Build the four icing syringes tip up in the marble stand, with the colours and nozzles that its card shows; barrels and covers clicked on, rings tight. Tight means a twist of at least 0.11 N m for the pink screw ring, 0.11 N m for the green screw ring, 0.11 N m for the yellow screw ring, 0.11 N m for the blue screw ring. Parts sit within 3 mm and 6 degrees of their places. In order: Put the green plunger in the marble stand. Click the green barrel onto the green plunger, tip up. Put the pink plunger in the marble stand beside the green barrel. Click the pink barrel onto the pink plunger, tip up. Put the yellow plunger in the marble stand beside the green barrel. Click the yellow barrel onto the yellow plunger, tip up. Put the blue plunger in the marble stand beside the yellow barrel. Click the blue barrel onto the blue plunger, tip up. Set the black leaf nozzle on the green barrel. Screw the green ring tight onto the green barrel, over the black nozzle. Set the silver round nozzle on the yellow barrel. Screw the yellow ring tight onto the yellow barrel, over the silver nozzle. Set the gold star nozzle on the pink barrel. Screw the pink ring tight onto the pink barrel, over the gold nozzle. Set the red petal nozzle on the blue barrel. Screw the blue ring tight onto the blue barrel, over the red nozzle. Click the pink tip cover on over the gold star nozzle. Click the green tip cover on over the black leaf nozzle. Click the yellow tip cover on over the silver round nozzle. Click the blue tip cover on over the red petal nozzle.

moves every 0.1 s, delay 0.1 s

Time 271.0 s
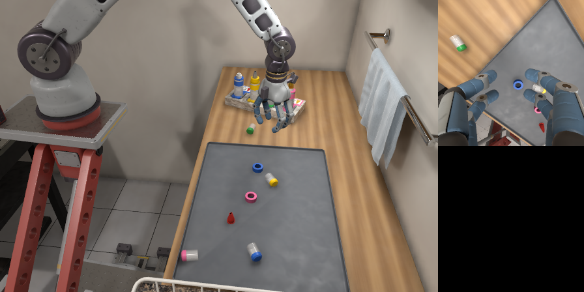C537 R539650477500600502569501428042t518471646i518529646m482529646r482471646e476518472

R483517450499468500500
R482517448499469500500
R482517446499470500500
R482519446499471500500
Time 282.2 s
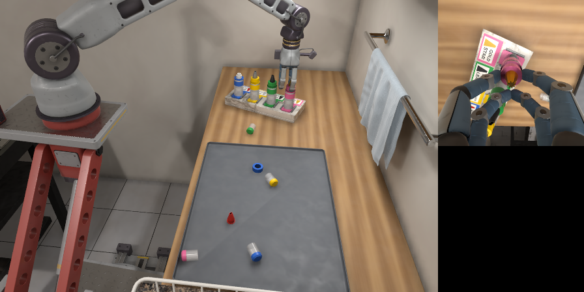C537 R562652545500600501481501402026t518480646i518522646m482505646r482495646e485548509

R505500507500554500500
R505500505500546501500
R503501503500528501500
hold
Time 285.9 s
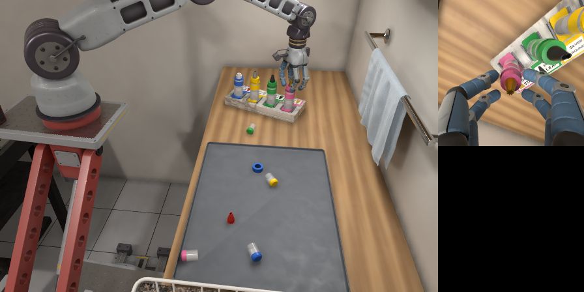C537 R567651545501600499451501587036t518474647i518526646m482525646r482475646e487554509

R498500502500439499500
R498499501500441499500
R498500500500446500500
R498500500500455500500
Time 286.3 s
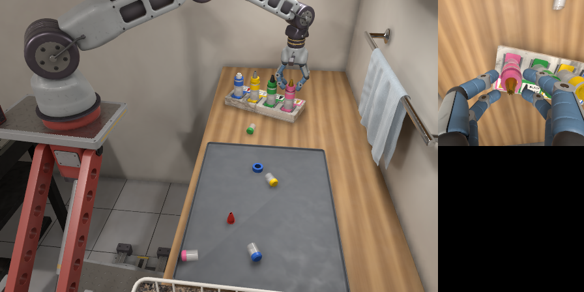C537 R567651546501600500402501519036t518474647i518526646m482525646r482475646e487553510

R498500500500473500500
R499499500500489500500
hold
hold
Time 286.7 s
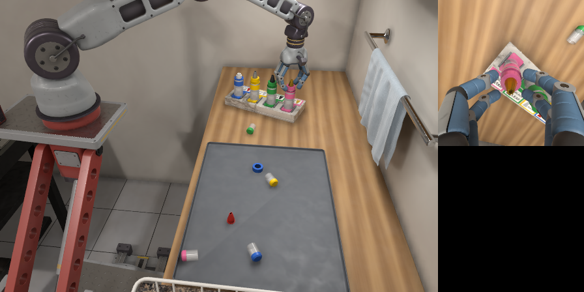C537 R566651546501600500403501476036t518474647i518526646m482525646r482475646e486552510

R500500499t500502500m500499500r500501500
Rt500505500i500496500m500496500r500504500
R501500499
Rt500505500m500496500r500504500
Rt500505500i500496500m500496500r500504500
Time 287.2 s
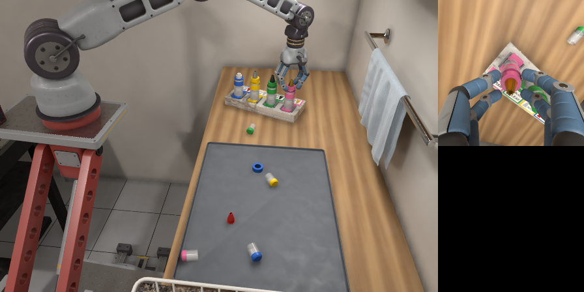C537 R566651545501600500403501476030t518478647i518524646m482522646r482477646e486552509

Rt500505500m500496500
R500501500t500505500i500496500m500496500r500504500
Rt501500500i500496500m500496500r500504500
Rm500496501
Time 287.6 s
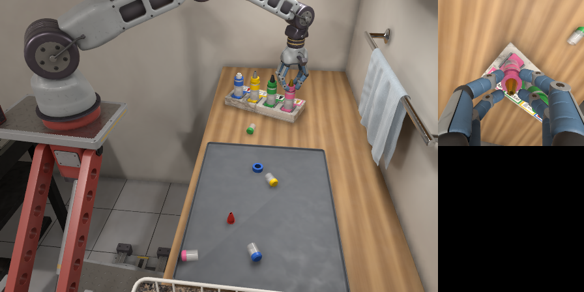C537 R566651545501600500403501476021t518483647i518520646m482518646r482481646e487553509

R499501500i500501500m500496500r500504500
Rm500495500r500504501
Rm500494500
Rm500495500r500504500
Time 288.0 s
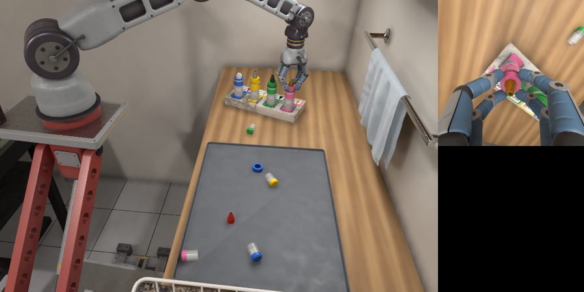C537 R566651545501600500403501476021t519482647i518519646m482513647r482486646e486552509

Rm500495500r500506500
Rm500495500r500506500
Rm500495500r500505500
Rt499503499i500497499m500497498r500504498
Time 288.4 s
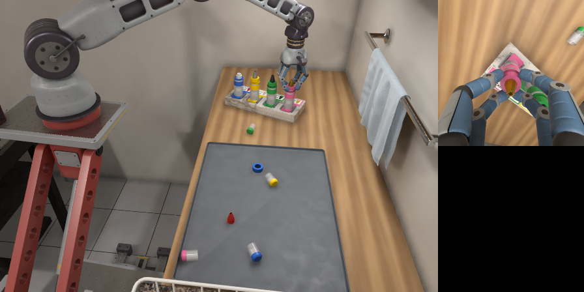C537 R566651545501600500403501476022t519482647i518520646m482508647r482491647e486552509

R500501500t499507497i500491497m500491495r500509495
R500501500500504501500i500491497m500491495r500509495
R501501500500520501500t500507498i500491498m500490496r500509496
R502501500500538500500t500508497i500490497m500489495r500510495
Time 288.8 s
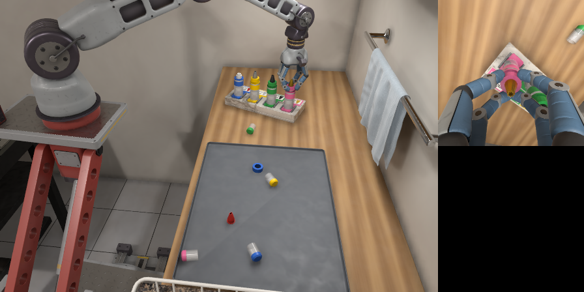C537 R566652545500600500402500481018t518484646i518517645m482505646r482494645e487553509

R502501500499551500500t500510496i500488496m500487493r500512494
R502501499500557500500t500509497
R502501499500560500500t500510496i500486495m500484492r500514493
R501501499500561501500t500511496i500484494m500483491r500516492
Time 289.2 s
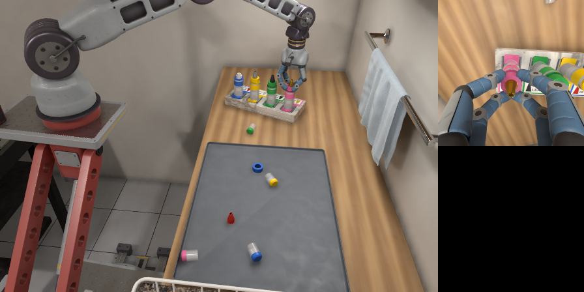C537 R567652545501600500414501552015t519485646i518517645m482505646r482494645e487554509

R501501498500561501500t500512495i500482493m500481490r500518490
R501501498500561500500i500483493
R501501498500561500500t499513495i500482493m500480490r500519490
R500500498500561500500
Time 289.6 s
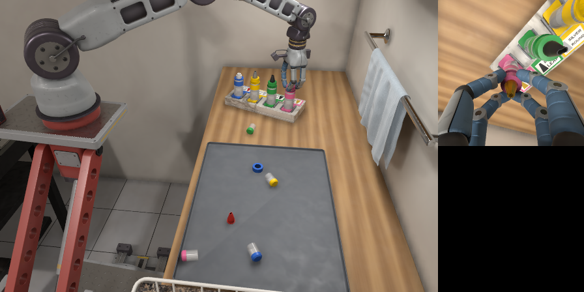C537 R567652544500600500485500599014t519486645i518516645m482505646r482495645e487555509

R500500497500561500500
R500501497500561500500
R499501498500561501500
R498501498500561501500
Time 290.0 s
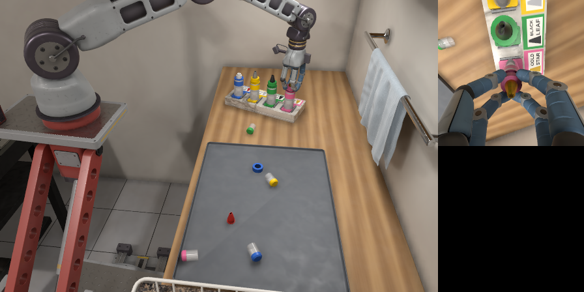C537 R567652544500600500566500575014t519486646i518516645m482505646r482494645e487554509

R498501499500561500500
R498501499500561500500
R498501499500561500500
R498501500500561501500
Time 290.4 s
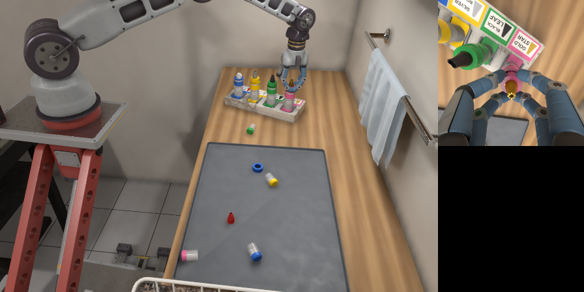C537 R566652543500600501600500497014t519486646i518516645m482505646r482495645e487553508

R498501500500561501500
R498501501500561501500
R498501501499560500500
R499501502499560500500
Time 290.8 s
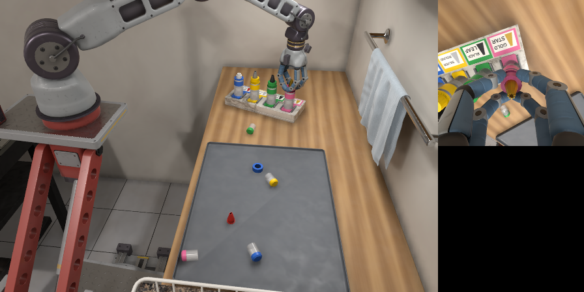C537 R566652544500600501562501421014t519486646i518515645m482505646r482494645e487552508

R499501502500561500500
R499501502500561501500
R500501502500561501500
R500501502500560501500
